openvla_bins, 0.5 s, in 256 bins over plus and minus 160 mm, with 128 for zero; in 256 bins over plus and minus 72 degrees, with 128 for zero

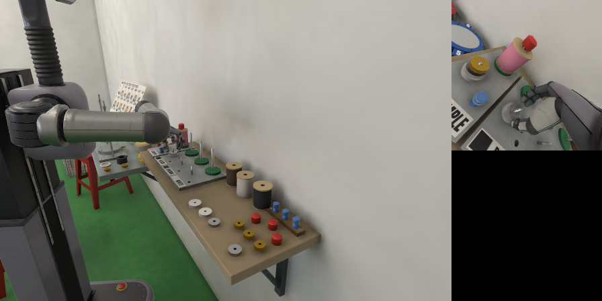R -215 -9 1124, 3 93 36, 87 -20 45, 33, tips 12 15 105, 20 59 106, 5 61 106, -9 36 47. Base. Camera 462, -1 -93 -38

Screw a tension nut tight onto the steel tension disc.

178 155 40 129 138 132 132 128 128 128 128 130 128 128 130 128 128 127 132 128 128 128
